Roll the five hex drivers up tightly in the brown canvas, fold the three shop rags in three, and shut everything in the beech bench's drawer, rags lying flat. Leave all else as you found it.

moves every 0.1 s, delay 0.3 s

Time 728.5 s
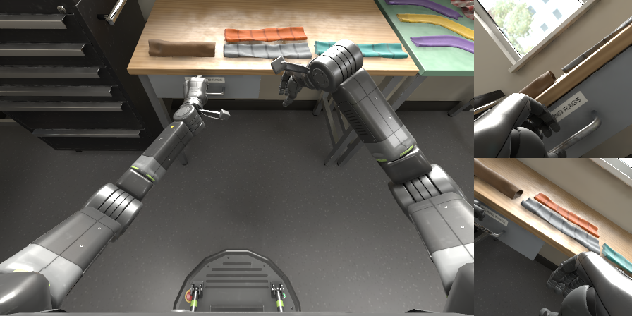C560 R536610364485599506498494600028t515525624i521568625m504569625r488569622l472571609e593596283 L471638399501577564499564423025t515473624i521433625m504432625r487432622l473430609e435611279 E500552

L499503503
L499503503
L500503502
L500503502
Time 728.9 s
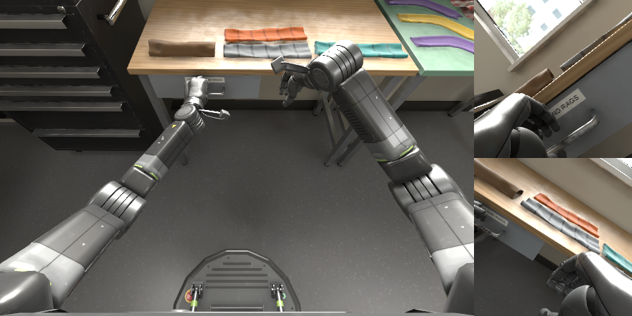C560 R536610364485599506498494600028t515525624i521568625m504569625r488569622l472571609e593596283 L471641401501577564499564423025t515473624i521433625m504432625r487432622l473430609e438610280 E500552

L500502503
L499502503
L499503502
L499503501
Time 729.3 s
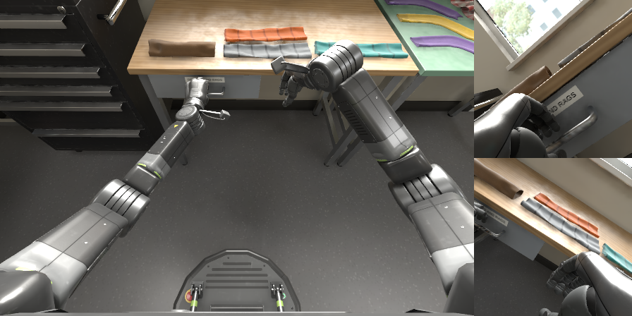C560 R536610364485599506498494600028t515525624i521568625m504569625r488569622l472571609e593596283 L471643402501577564499564423025t515473624i521433625m504432625r487432622l473430609e440609281 E500552

L500501501
L500499500
hold
hold
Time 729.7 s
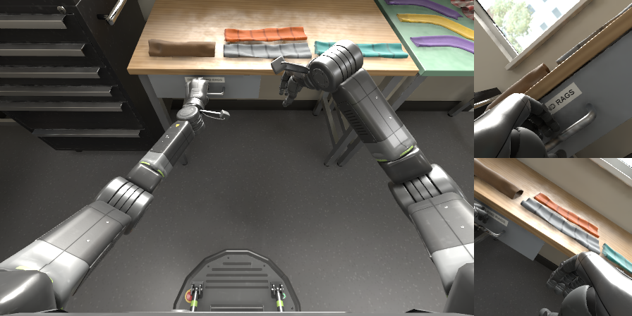C560 R536610364485599506498494600028t515525624i521568625m504569625r488569622l472571609e593596283 L471644403501577564499564423025t515473624i521433625m504432625r487432622l473430609e441609282 E500552

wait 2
Lt500497500i500504500m500504500r500504500l500504500
Lt500496500i500505500m500505500r500505500l500505500
Li500505500m500505500r500506500l500505500
Lt500497500i500505500m500505500r500506500l500505500
Lt500497500i500505500m500505500r500506500l500505500
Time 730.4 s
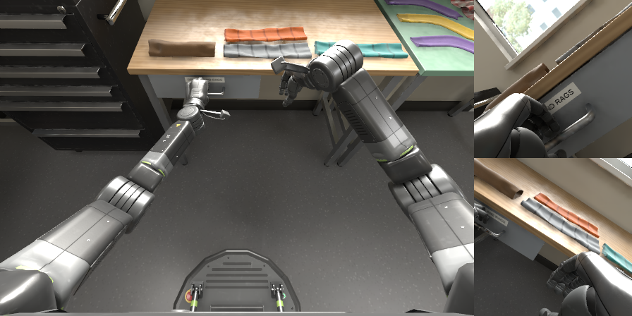C560 R536610364485599506498494600028t515525624i521568625m504569625r488569622l472571609e593596283 L471644404501577564499564423024t515473624i521434625m504433625r487433622l473431609e442608282 E500552

Lt500497500i500505500m500505500r500506500l500505500
Lt500497500i500505500m500505500r500506500l500505500
Lt500497500i500505500m500505500r500501500l500505500
Lt500496500i500506500m500505500l500506500
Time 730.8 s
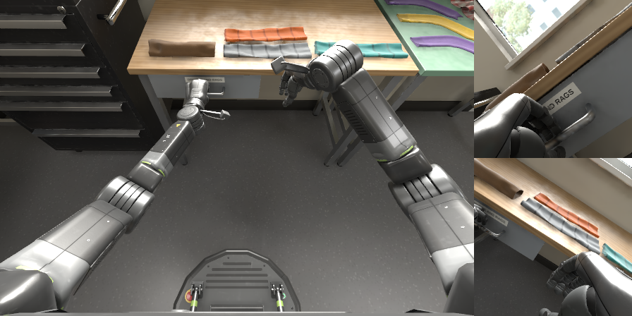C560 R536610364485599506498494600028t515525624i521568625m504569625r488569622l472571609e593596283 L471644404501577564499564423011t515468624i521441625m504441625r487442622l473438609e441608282 E500552

Lt500498499i500502499m500501499r501503499l500506500
Lt502485495i499509496m500504497r501504498
Lt503473488i498515492m501507495r501505498
Lt504468484i498518491m501509495r501506497l501503499
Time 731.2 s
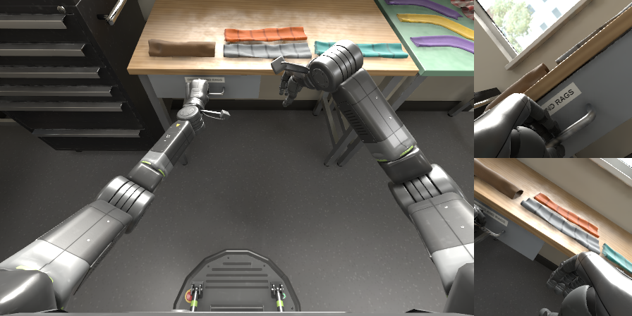C560 R536610364485599506498494600028t515525624i521568625m504569625r488569622l472571609e593596283 L471644404501577564499564424005t515466624i522445627m504446626r487443622l472445610e441608282 E500552

Lt504470485i499517492
Lt504470485
Lr500504498
hold
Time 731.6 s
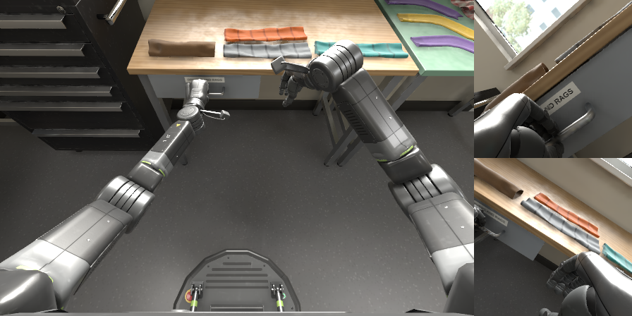C560 R536610363485599505498494600028t515525624i521568625m504569625r488569622l472571609e593596283 L471644404500577564498564423001t515463623i521447625m504446624r488445622l472448610e442608282 E500552

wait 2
L500497497
L500497495
L499496493
L499496492
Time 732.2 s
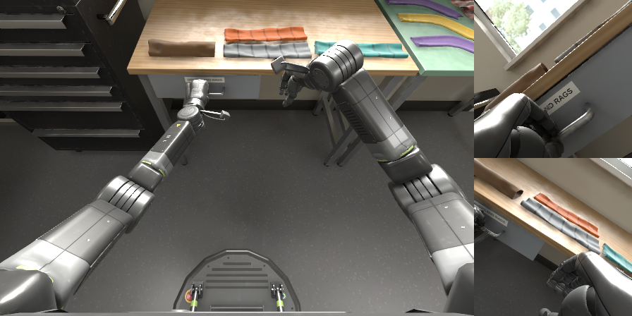C560 R536610363485599506498494600028t515525624i521568625m504569625r488569622l472571609e593596283 L471645403500577564498564423001t515462623i520447625m504447624r487445621l472447610e441608282 E500552

L500496491
L500496492
L499496493
L499497493
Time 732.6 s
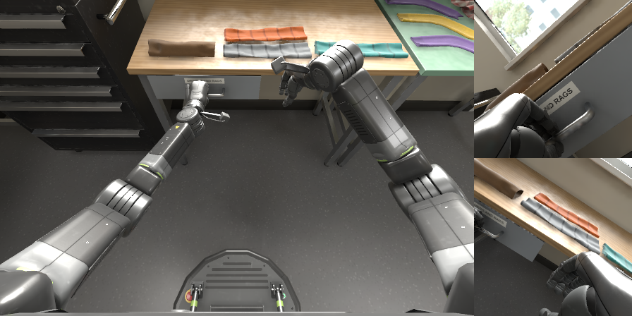C560 R536610363485599506498494600028t515525624i521568625m504569625r488569622l472571609e593596282 L471645401500577564498564423001t515462623i520447625m504447624r487445621l472447610e440610280 E500552

L499497494
L499497496
hold
L500497498
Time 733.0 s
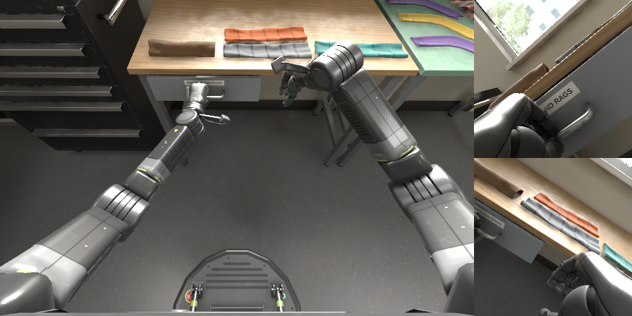C560 R537610363485599506498494600028t515525624i521568625m504569625r488569622l472571609e593596283 L471645399500577564498564423001t515463623i520447625m504447624r487445621l472447610e438612278 E500552

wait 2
L499496498
L499496496
L499497494
L499497491
L499496487
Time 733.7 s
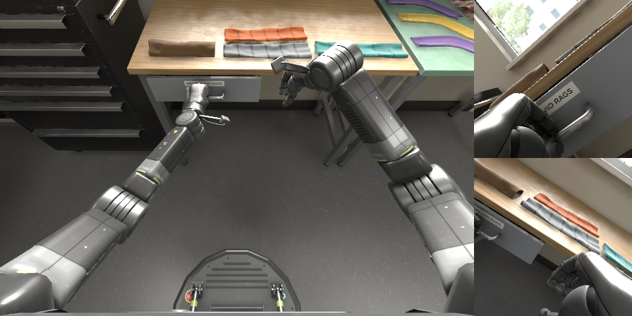C560 R536610363485599505498494600028t515525624i521568625m504569625r488569622l472571609e593596283 L471645398500577564498564423001t515463623i520447625m504447624r487445621l472447610e438612277 E500552

L499497484
L499497481
L499497478
L499497475
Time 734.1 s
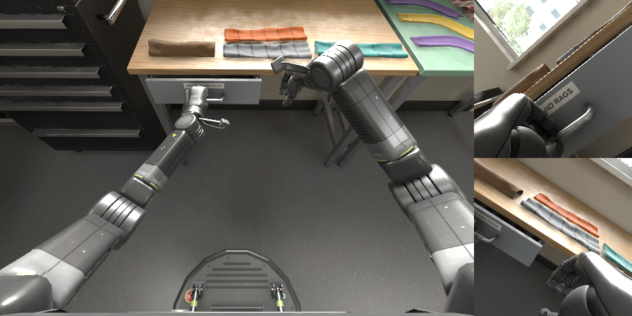C560 R536610363485599506498494600028t515525624i521568625m504569625r488569622l472571609e593596283 L471645394500577564498564423001t515463623i520447625m504447624r487445621l472447610e435614274 E500552

L500497475
L500497475
L499497476
L499497476
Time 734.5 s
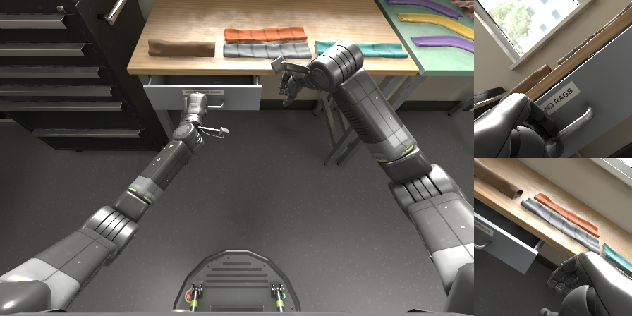C560 R536610363485599506498494600028t515525624i521568625m504569625r488569622l472571609e593596283 L471645384500577564498564423001t515463623i520447625m504447624r487445621l472447610e431618266 E500552

L499497476
L500497476
L500497475
L500497475
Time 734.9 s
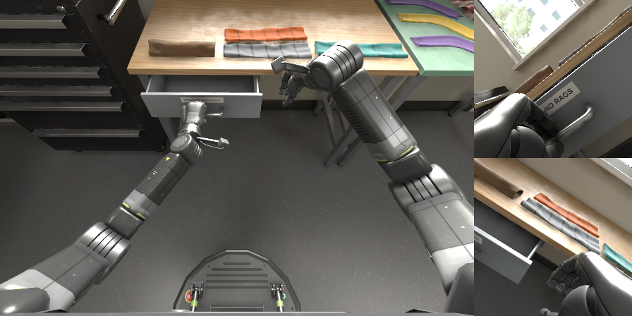C560 R537610364485599505498494600028t515525624i521568625m504569625r488569622l472571609e593596283 L471645375500577564498564423001t515463623i520447625m504447624r487445621l472447610e427622258 E500552

L499497475
L499497476
L500497476500500500500
L500497476
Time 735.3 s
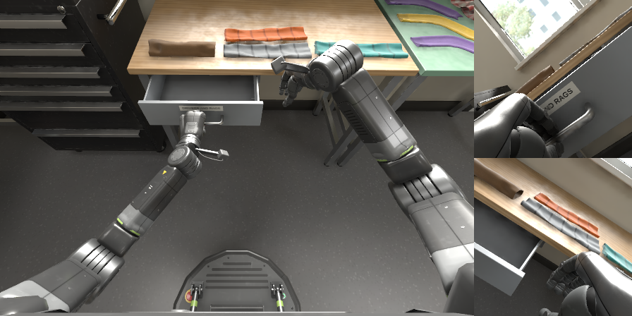C560 R537610364485599506498494600028t515525624i521568625m504569625r488569622l472571609e593596283 L471645365500577564498564423001t515463623i520447625m504447624r487445621l472447610e425624250 E500552

L500497475
L500497476
L500497477
L500497480
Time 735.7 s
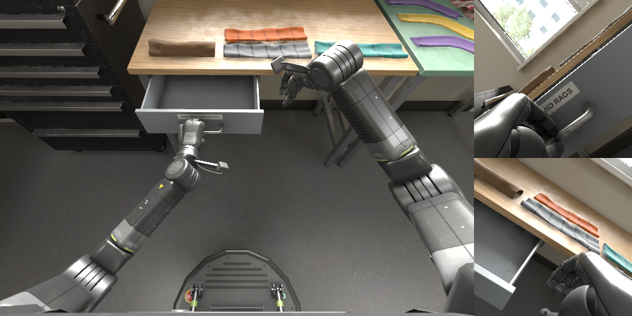C560 R537610364485599506498494600028t515525624i521568625m504569625r488569622l472571609e593596283 L471645357500577564497564423001t515463623i520447625m504447624r487445621l472448610e423625244 E500552

L500497483
L500497487
L500497490
L500497494
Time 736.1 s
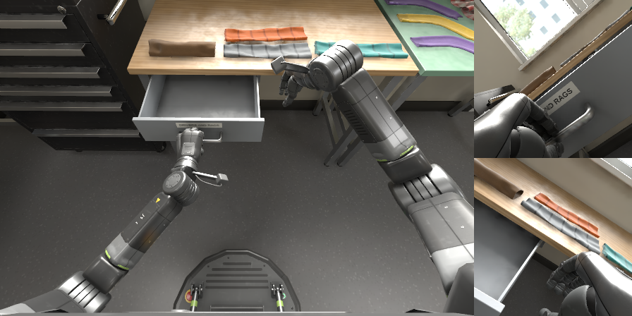C560 R537610364485599506498494600028t515525624i521568625m504569625r488569622l472571609e593596283 L471645348500577564497564423001t515463623i520447625m504447624r487445621l472448610e421626235 E500552

hold
hold
L500497498
L500497497
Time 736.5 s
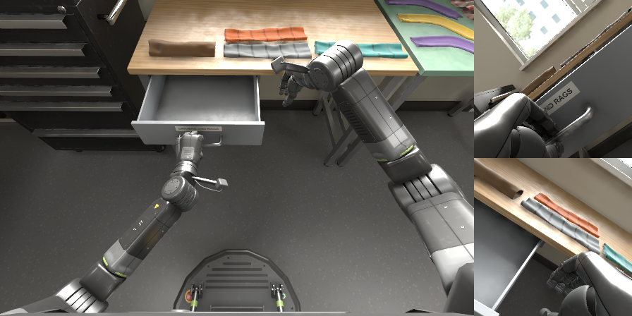C560 R537610364485599506498494600028t515525624i521568625m504569625r488569622l472571609e593596283 L471645345500577564497564423001t515463623i520447625m504447624r487445621l472448610e421626233 E500552

L500497495
L500497493
L500497492
L500497492
L500497492
L500497492
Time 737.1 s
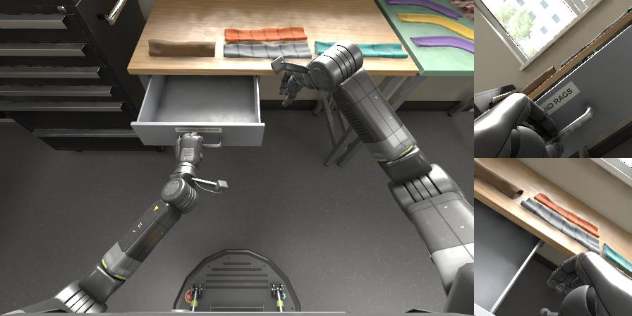C560 R537610364485599506498494600028t515525624i521568625m504569625r488569622l472571609e593596283 L471645344500577564497564423001t515463623i520447625m504447624r487445621l472448610e421626232 E500552

L500497492
L500497492
L500497492
L500497492
